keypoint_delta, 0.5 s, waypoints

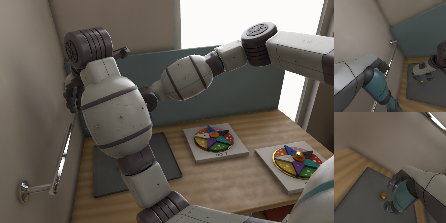R -213 639 793, -1 100 0, -99 -1 -12, 41, tips 21 27 153, 34 89 155, 9 88 154. L -256 363 641, 0 100 0, 74 0 -67, 119, tips 21 14 152, 30 -130 154, 6 -130 154. Base. Camera 723, -3 50 87, 100 5 0

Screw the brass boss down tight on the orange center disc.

R480521494500501507493499493t500499500m500500500 L500499500500500501500500501t500500500i500500500m500500500 B500500500
